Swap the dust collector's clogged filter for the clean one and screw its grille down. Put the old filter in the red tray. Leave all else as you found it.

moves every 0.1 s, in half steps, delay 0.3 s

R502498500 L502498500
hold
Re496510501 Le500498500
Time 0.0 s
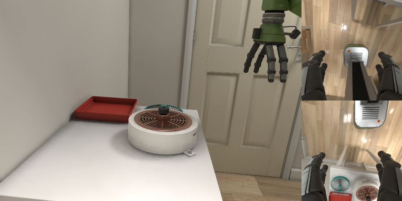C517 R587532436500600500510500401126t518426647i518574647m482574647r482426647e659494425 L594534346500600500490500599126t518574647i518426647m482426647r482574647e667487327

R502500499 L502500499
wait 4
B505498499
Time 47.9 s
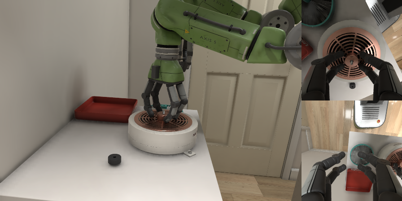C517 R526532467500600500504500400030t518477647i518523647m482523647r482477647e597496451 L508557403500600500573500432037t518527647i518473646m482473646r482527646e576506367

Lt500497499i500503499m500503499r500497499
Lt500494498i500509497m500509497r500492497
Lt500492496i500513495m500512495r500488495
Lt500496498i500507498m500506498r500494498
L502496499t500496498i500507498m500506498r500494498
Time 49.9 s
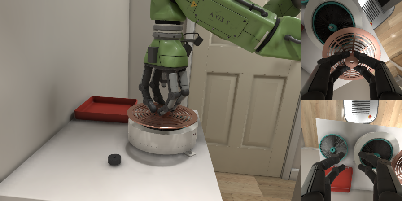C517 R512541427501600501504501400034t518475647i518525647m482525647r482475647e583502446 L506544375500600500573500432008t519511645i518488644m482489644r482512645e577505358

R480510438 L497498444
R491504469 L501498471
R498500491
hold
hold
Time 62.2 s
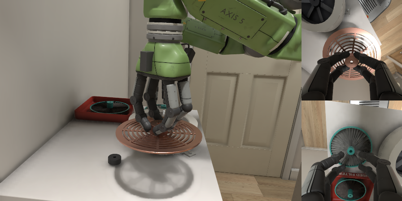C517 R508561451500600500504500400034t519475646i518525647m482525646r482476646e584508451 L503544352500600500573500432008t518511644i518487645m482488644r482511644e577504352

R502508500 Li503514494m503512495r503488494
Li503514494m503512495r503488494
Li503514495m503512495r503488495
Rt500503500i500496499m500498500r500502500 Li503514495m503512495r503488495
Rt500508500i500494499m500492500r500507500 Li503514495m503512495r503488495
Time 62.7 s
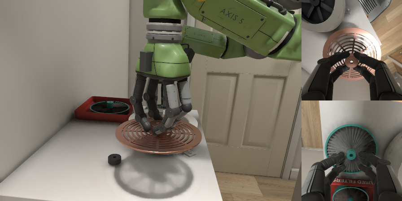C517 R507568452500600500504500400034t519475646i518525647m482525646r482476646e584510451 L503544352500600500573500432008t518511644i518487645m482488644r482511644e577504352

Rt500507500m500490500r500509500 Li503514494m503512495r503487495
Rt500505500i500495500m500495500r500504500 Li503514494m503512495r503487495
Rt500504500i500496500m500496500r500504500 Li503514494m503512495r503487495
Rt500501500i500498500m500499500r500499500 Lt499492496i503514494m503512495r503488494
Rt500503498i500495498m500495498r500505498 Li503514494m503512495r503488494
Rt500507497i500490496m500490496r500509496 Li503514494m503512495r503488494
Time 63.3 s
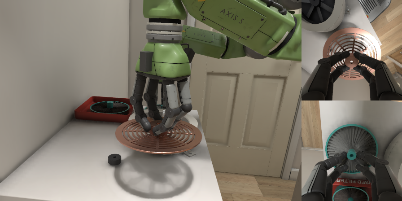C517 R507568452500600500504500400021t519482647i518519646m482517646r482483646e585510451 L503544352500600500573500432008t518511644i518488645m482488644r482511644e577504352

R502496499t500509496i500487495m500488495r500512495 Li503514494m503512495r503488495
R502476499t500508497r500509497 Li503514494m503512495r503487495
R502450500t500508497 Li503514494m503512495r503487495
R500420500m500497499 Li503514494m503512495r503487494
R502400499 Li503514494m503512495r503487494
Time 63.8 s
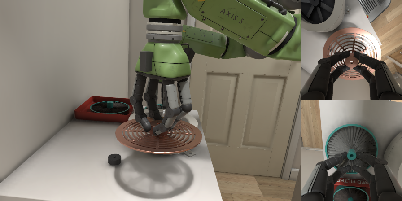C517 R507567451500600500504500400016t519484646i518517646m482507643r482492642e585510451 L503544352500600500573500432008t518512644i518488645m482489644r482511644e577504352

R499390485 Li503514494m503512495r503487494
R500400467 Li503514494m503512495r503487494
R498432434e479458485 Lt499492497i503514494m503512495r503487494e498502500
R496466404e482466479 Li503514494m503512495r503487494e498504500
R496490390 Li503514494m503512495r503487494
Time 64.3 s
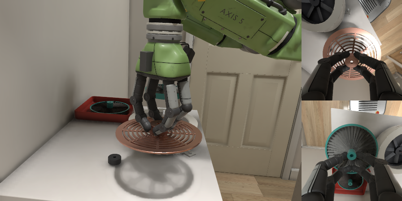C517 R507545450499600500504500400016t519484646i518517646m482506643r482493643e582506451 L503544352500600500573500432008t518512644i518488645m482489644r482511644e577504352

R495498386 Li503514494m503512495r503487494
R495498386 Li503514494m503512495r503487494
R496500388 Li503514494m503512495r503487494
R496502398 Li503514494m503511495r503487494
R497508411 Li503514493m503511495r503487494
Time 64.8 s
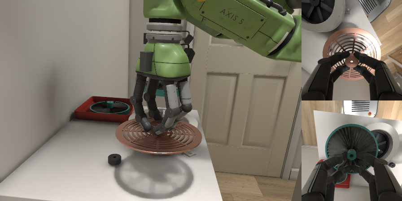C517 R505539425500600501504501400016t519484646i518517646m482506643r482493643e577500445 L503544352500600500573500432008t518512645i518488645m482489644r482511644e577505352

R500520442 Li503514493m503511495r503487494
R501528471 Li503514494m503511495r503487494
R502520492 Li503513494m503511495r503487494
Li503513494m503511495r503487494
Li503514494m503511495r503487494
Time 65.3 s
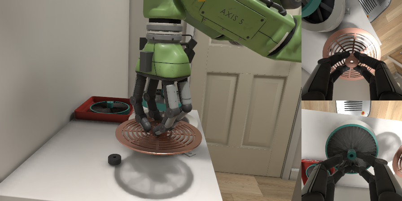C517 R504542404500600501504501400016t519484646i518517646m482506643r482493643e571500436 L503544352500600500573500432008t518512645i518488645m482489644r482511644e577505352

R501500502 Li503514494m503511495r503487494
R501500502 Li503514494m503511495r503487494
R501504504 Li503514494m503511495r503487494
R501508504 Li503514494m504511495r503487494
R501512504 Li503514494m504511495r503487494
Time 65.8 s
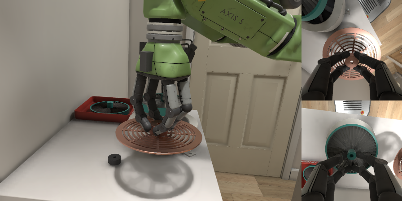C517 R504544403500600500504500400016t519484646i518517646m482506643r482493643e571501436 L503544352500600500573500432008t518512645i518488645m482489644r482511644e577505352

R501516502 Li503514494m504511495r503487494
R501526502 Li504514494m504511495r503487494
R502532500 Li504514494m504511495r504487494
R502536500 Li504514494m504511495r504487494
R502538500 Li504514494m504511495r504487494
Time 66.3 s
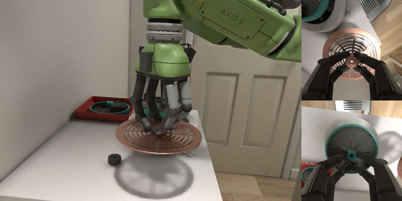C517 R504547403500600500504500400016t519484646i518517646m482506643r482493643e571502437 L503544352500600500573500432008t518512645i518488645m482489644r482511644e577505352

R504540501 Li504514494m504511495r504487494
R504536501 Li504514494m504511495r504487494
R502522500 Li504514494m504511495r504487494
Li504514494m504511495r504487494
Li504514494m504511495r504487494
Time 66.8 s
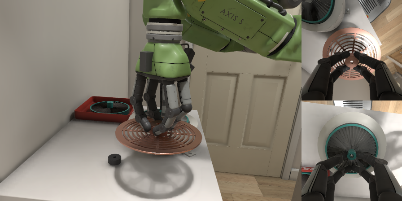C517 R504557403500600500504500400016t519484646i518517646m482506643r482493643e572504437 L503544352500600500573500432008t518512645i518488645m482489644r482511644e577505352

Li504514494m504511495r504487494
Rt500506498i500491497 Li504514494m504511495r504487494
Rt500502499i500497499m500499500r500501500 Li504514494m504511495r504487494
Rt500499500i500501500m500501500r500499500 Li504514494m504511495r504487494
Rt500499500i500501500m500501500 Li504514494m504511495r504487494
Rt500498500i500502500m500502500r500498500 Li504514494m504511495r504487494
R501498502t500498500i500502500m500503500r500497500 Li504514494m504511495r504487494
Rt500494500i500506500m500509501r500491501 Li504514494m504511495r504487494
Rt500488501i500511501m500518503r500483503 Li504514494m504511495r504487494
Rm500518503r500483503 Li504514494m504511495r504487494
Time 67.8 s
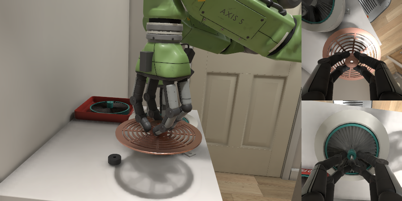C517 R504559403500600500504500400021t519482646i518519646m482508643r482491643e573505437 L503544352500600500573500432008t518512645i518488645m482489644r482511644e577505352

Rm500514502r500487502 Li504514494m504511495r504487494
Rr500492501 Li504514494m504511495r504487494
Rm500504501 Li504514494m504511495r504487494
Li504514494m504511495r504487494
Li504514494m504511495r504487494
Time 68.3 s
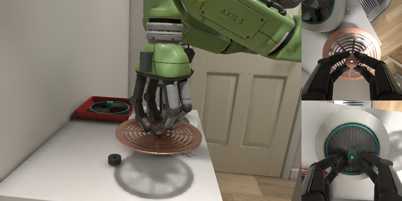C517 R504559404500600500504500400043t519470647i518529647m482527646r482473646e573505437 L503544352500600500573500432008t518512645i518488645m482489644r482511644e577505352

Li504514494m504511495r504487494
R502498500 Li504514494m504511495r504487494
R502494500 Li504514494m504511495r504487494
R502476500 Li504514494m504511495r504487494
R501456502 Li504514494m504511495r504487494
R501434515 Li504514494m504511495r504487494
R498424533 L503498505i504514494m504511495r504487494
R493442562 L505496524i504514494m504511495r504487494
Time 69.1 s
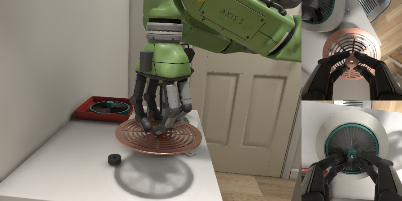C517 R504557403500600500504500400044t519470647i518530647m482530647r482470646e573505437 L503544352500600500573500432008t518512645i518488645m482489644r482511644e577505352

R490470590 L507496549i504514494m504511495r504487494
R489488606 L507496580i504514494m504511495r504487494
R488492610 L510496603i504514494m504511495r504487494
R486492610 L511496614i504514494m504511495r504487494
R488492608 L511496614i504514494m504511495r504487494
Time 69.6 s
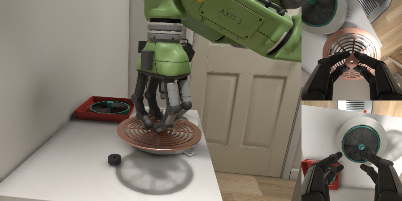C517 R502543415500600500504500400044t519470647i518530647m482530647r482470646e572502441 L504544356500600500573500432008t518512645i518488645m482489644r482511644e577505353

R487490606 L512496612i504514494m504511495r504487494
R488492600 L512496610i504514494m504511495r504487494
R490494582 L512500602i504514494m504511495r504487494
R494494560 L509506589i504514494m504511495r504487494
R498496533 L507518557i504514494m504511495r504487494
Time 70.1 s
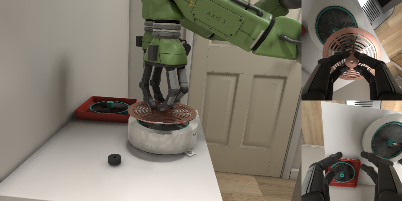C517 R499541443500600499504499400044t519470647i518530647m482530647r482470646e573501449 L506544384500600499573499432008t518512645i518488645m482489644r482511644e576505361

L504526528i504514494m504511495r504487494
L504520507i504514494m504511496r504487494
Li504514494m504511496r504487494
Li504514494m504511495r504487494
Li504514494m504511495r504487494
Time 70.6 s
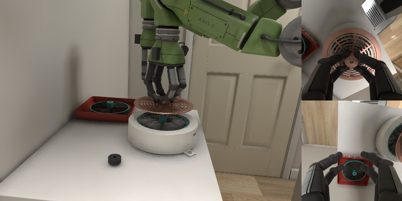C517 R497541457500600500504500400044t519470647i518530647m482530647r482470646e572500452 L508547403500600499573499432008t518512645i518488645m482489644r482511644e574504368

Li504514494m504511495r504487494
Li504514494m504511495r504487494
Li504514494m504511495r504487494
L503498497i504514494m504511495r504487494
Li504514494m504511495r504487494
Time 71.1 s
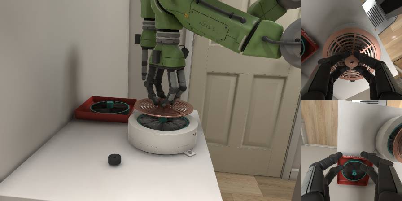C517 R498541456500600500504500400044t519470647i518530647m482530647r482470646e572500452 L508548403500600500573500432008t518512645i518488645m482489644r482511644e574505368

Li504514494m504511495r504487494
Li504514494m504511495r504487494
Li504514494m504511495r504487494
L500504498i504514494m504511495r504487494
L500514498i504514494m504511495r504487494
L502522499i504514494m504511495r504487494
L502524499i504514494m504511495r504487494
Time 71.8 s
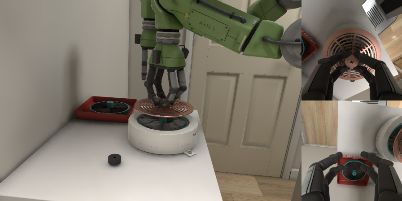C517 R498541456500600500504500400044t519470647i518530647m482530647r482470646e572500452 L509548403500600500573500432008t518512645i518488645m482489644r482511644e574505368

L502522499i504514494m504511495r504487494
L503518497i504514494m504511495r504487494
L502518499i504514494m504511495r504487494
L502522499i504514494m504511495r504487494
L502518499i504514494m504511495r504487494
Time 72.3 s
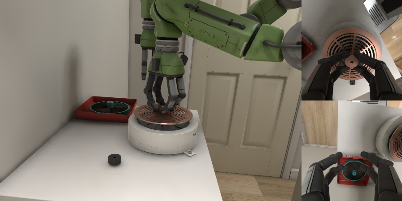C517 R497541456500600500504500400044t519470647i518530647m482530647r482470646e572500452 L508554403500600499573499432008t518512645i518488645m482489644r482511644e575506367

L502508499i504514494m504511495r504487494
Li504514494m504511496r504487494
Li504514494m504511496r504487494
Li504514494m504511496r504487494
L502502499t499496498i502507497m502506498r502493497
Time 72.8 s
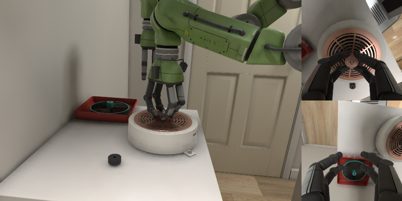C517 R498541456500600500504500400044t519470647i518530647m482530647r482470646e572500452 L508558403500600500573500432008t518512645i518488645m482489644r482511644e576506367

Lt500501500i500501500m500501500r500499500
L502500499i500499500m500499500r500501500
Lt500501500i500499500m500498500r500501500
Lt500502500i500498500m500498500r500502500
Lt500503500i500497500m500497500r500502500
Lt500511501i500490501m500489501r500511501
L502500499t499515501i500485501m500484501r500516501
Lt499514501i500484501m500487501r500514501
Lt499510501i500486501m500490501r500506501
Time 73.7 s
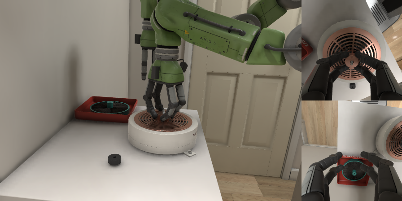C517 R497541456500600500504500400044t519470647i518530647m482530647r482470646e572500452 L508558403500600500573500432014t519515645i518485645m482486645r482514645e576507367

Lt500502501i500490501m500494501
Lt500499500i500497501m500497501
Lt501496499i500506499m500505499r500495499
Lt500490498i500516497m500515497r500487497
Lt500486496i500523494m500522494r500480494
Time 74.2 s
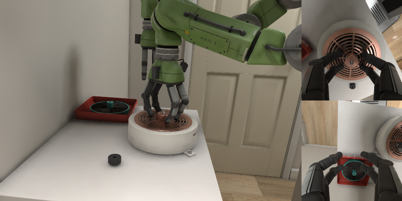C517 R498541456500600500504500400044t519470647i518530647m482530647r482470646e572500452 L509558403500600500573500432048t518532647i518467646m482471646r482528646e576507367

Lt500487497i500519495
Lt500506502i500492503m500489503r500511503
Lt500511504i500485505m500482505r500518505
Lt500512503i500483505m500481505r500520505
L502498499t500507501i500492501m500492501r500508501
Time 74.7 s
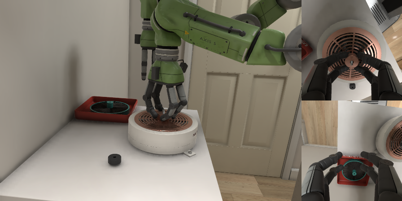C517 R497541456500600500504500400044t519470647i518530647m482530647r482470646e572500452 L508558403500600500573500432016t518517643i518485642m482488642r482513642e576507367

L502488499t500502500i500495501m500496501r500504501
L500466498t500499500r500501500
L486450482i500501500m500501500r500498500
L464450454i500502499m500502499
L443464429i500503499
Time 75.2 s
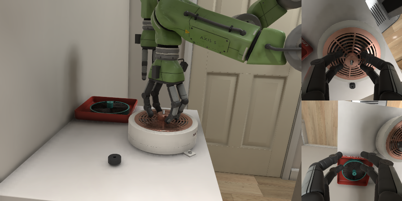C517 R498541456500600500504500400044t519470647i518530647m482530647r482470646e572500452 L509557403500600500573500432044t518530647i518470647m482470647r482531647e576506367

L432484414
L428504408m500501500
L429520411
L432534416
L437548421
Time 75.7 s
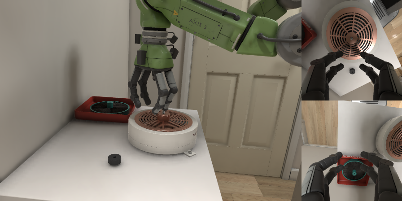C517 R498541456500600500504500400044t519470647i518530647m482530647r482470646e572500452 L498548391500600500573500432041t518528647i518472646m482472646r482529647e568503365

L447552431
L459546447
L475530467
L489512485
hold
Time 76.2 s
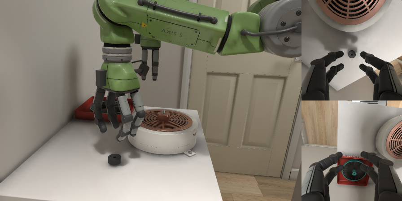C517 R497541456500600500504500400044t519470647i518530647m482530647r482470646e572500452 L481557370501600500573499432040t518528647i518472646m482472646r482529647e556499359

hold
hold
hold
L501526502
L503550503
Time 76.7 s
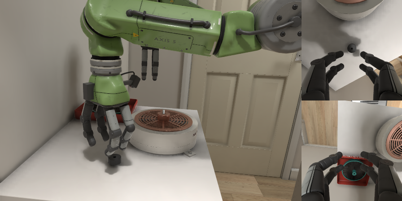C517 R498541456500600500504500400044t519470647i518530647m482530647r482470646e572500452 L477561365500600500573500432040t518528647i518472646m482472646r482529647e554497357

L506558501
L502544500
L502526500
hold
hold
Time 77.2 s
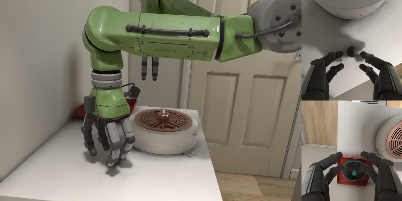C517 R497541456500600500504500400044t519470647i518530647m482530647r482470646e572500452 L477569366501600499573499432040t518528647i518472646m482472646r482529647e553497358

hold
Lt500494500i500505500m500505500r500493500
Lt500488500i500511500m500511500r500488500
Lt500488499i500512500m500512500r500488499
Lt500496499i500505499m500505499r500494498
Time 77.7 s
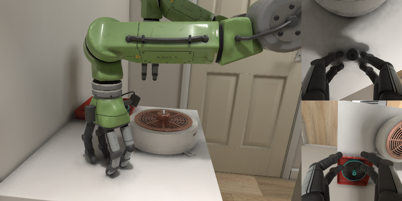C517 R498541456500600500504500400044t519470647i518530647m482530647r482470646e572500452 L477573366500600500573500432040t518528647i518472646m482472646r482529647e553497358

Lt500494497i500511496m500508497r500491496
Lt500489495i500517493m500512494r500487494
L502486499m500512495
L502464499t500487496i500517494m500509497r500491497
L502436500m500504499r500496499
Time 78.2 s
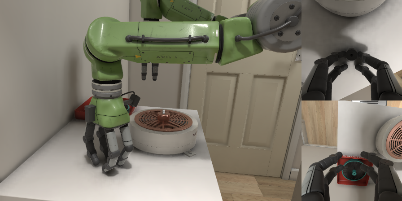C517 R498541456500600500504500400044t519470647i518530647m482530647r482470646e572500452 L477573366500600500573500432025t518520647i518479647m482483646r482516645e553497358

L502412500
L507396506500496500500
L517396514500488498500
L537418536500472498500
L558454557500454498500
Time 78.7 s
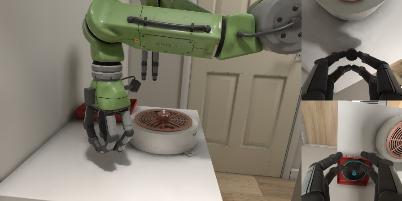C517 R497541456500600500504500400044t519470647i518530647m482530647r482470646e572500452 L477561366500600500573500432023t518519647i518480646m482493642r482506642e554497357

L575484574500442498500
L579496581500438498500
L581500581500436498500
L579500581500436498500
L573502573500442498500
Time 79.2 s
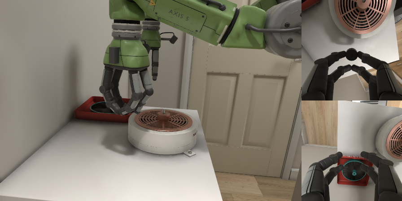C517 R497541456500600500504500400044t519470647i518530647m482530647r482470646e572500452 L487545376499600500590501456023t518519647i518480646m482493642r482506642e561500361

L562506560500452498500
L543514541500466500500
L523524522500482500500
L510522509
L504512501
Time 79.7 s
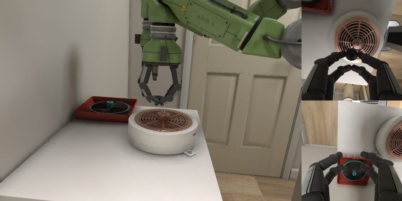C517 R498541456500600500504500400044t519470647i518530647m482530647r482470646e572500452 L506545396500600500600500506023t518519647i518480646m482493642r482506642e573505365

hold
hold
hold
L503502497
L505506497
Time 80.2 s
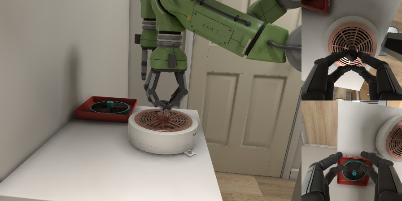C517 R497541456500600500504500400044t519470647i518530647m482530647r482470646e572500452 L509549399500600499599500514023t518519647i518480646m482493642r482506642e576507366

L505508497
L502508499
L502508499
L502508499
L502508500
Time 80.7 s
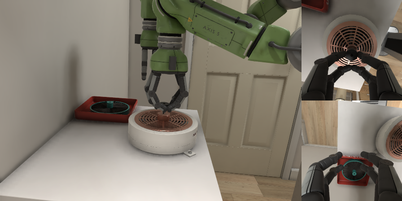C517 R498541456500600500504500400044t519470647i518530647m482530647r482470646e572500452 L509551398500600500599500514023t518519647i518480646m482493642r482506642e576507365

L500508500500506500500
L494504499500546500500
L488502497500588500500
L485502501500612500500
L485502503500618500500
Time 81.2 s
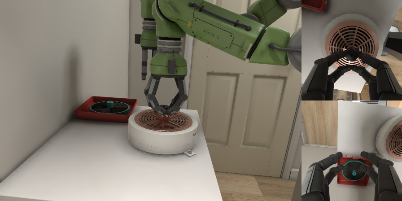C517 R498541456500600500504500400044t519470647i518530647m482530647r482470646e572500452 L509553398500600500600500510023t518519647i518480646m482493642r482506642e577507365

L486502507500618500500
L489502510500618500500
L493502511500618500500
L495502513500620500500
L499502514500620500500
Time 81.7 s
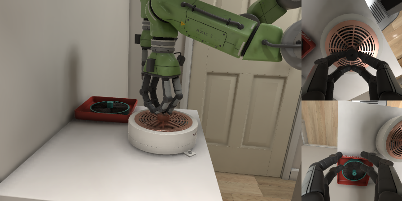C517 R498541456500600500504500400044t519470647i518530647m482530647r482470646e572500452 L505553400500600500564500423023t519519647i518479646m482493642r482506642e573505366

L501502515500620502500
L505502514500618502500
L509500513500618500500
L512502511500620500500
L514502510500620500500
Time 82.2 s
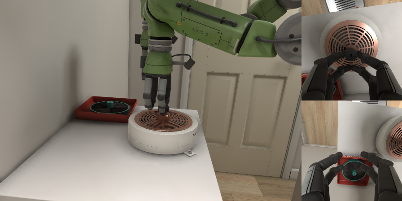C517 R498541456500600500504500400044t519470647i518530647m482530647r482470646e572500452 L504553404500600500467500406023t519518646i518478646m482493642r482506642e571503368

L517500506500618500500
L518502502502618500500
L519502498502620500500
L520500495500620500500
L519502490500618500500
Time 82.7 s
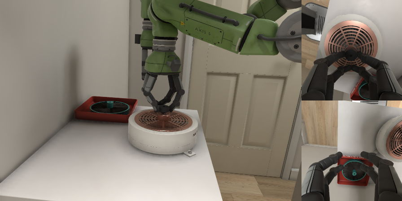C517 R498541456500600500504500400044t519470647i518530647m482530647r482470646e572500452 L507553407501600499402500480023t518518646i518478646m482493642r482506642e573502369

L517502488500618500500
L514500485502618500500
L512500482500620500500
L509502480500620500500
L505502479500620500500
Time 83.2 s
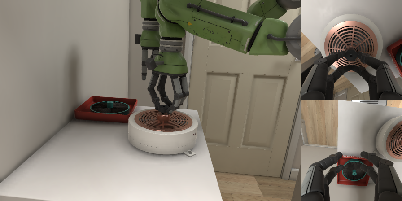C517 R498541456500600500504500400044t519470647i518530647m482530647r482470646e571500452 L512553406500600500433501574023t518518646i518478646m482493642r482506642e576502368

L501500478500618500500
L497500479500618500500
L493502480500618500500
L492500484500610500500
L495500488500572500500
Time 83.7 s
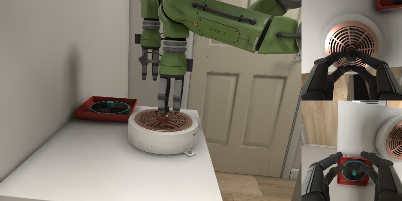C517 R498541456500600500504500400044t519470647i518530647m482530647r482470646e571500452 L513553402500600500530500595023t518519647i518479646m482493642r482506642e579500365

L497500495500530500500
L500500498500506500500
hold
Lt500491497i500513496m500502499r500498499
L500500498500498500500t500497499i500505499m500501500r500499500
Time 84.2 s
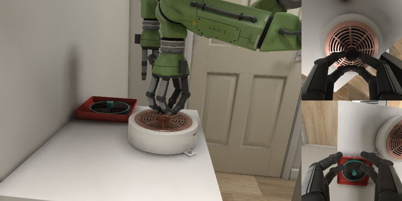C517 R498541456500600500504500400044t519470647i518530647m482530647r482470646e571500452 L511553399500600500581500559023t518519647i518479646m482493642r482506642e579498364

L502500499500496500500t500501500i500499500m500499500r500501500
L502500499500494500500t500501500m500499500
L502502500500486500500t500501500i500498500m500498500r500502500
L502500507500450500500t500502500i500498500m500497500r500503500
L501498513500410500500t500505499i500494500m500491501r500509501
L498498516500388500500t500506499i500495500m500487503r500513503
